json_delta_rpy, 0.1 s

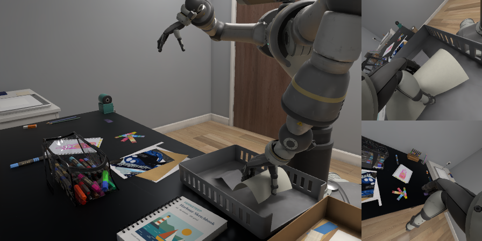R 579 -135 391, 0 0 -100, 100 0 0, 81, tips 13 -10 103, 18 89 104, 3 90 105, -11 90 102, -24 88 86. L 264 358 50, 0 1 -100, -65 76 1, 68, tips 13 0 105, 17 -80 105, 3 -80 105, -11 -75 102, -23 -76 91. Camera 393 1075 467, 12 -94 -30, -99 -12 -3

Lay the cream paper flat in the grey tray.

{"left": {"position": {"x": -1.3, "y": 1.2, "z": -7.7}, "grip": 0.82}}
